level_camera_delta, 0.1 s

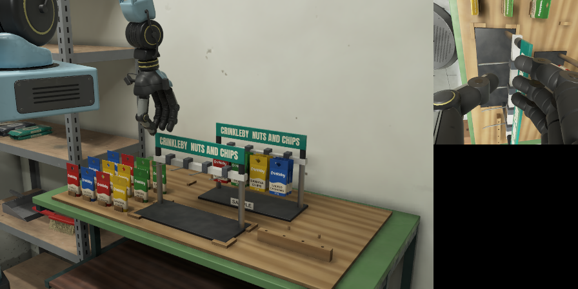R -182 315 1366, 8 99 12, 57 -15 81, 18, tips 0 -22 176, 30 20 178, 0 20 178, -30 20 178. Camera 614, 0 26 96, 100 0 0

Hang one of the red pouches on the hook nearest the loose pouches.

R456524512501499500499t500499500m500500500r500500500
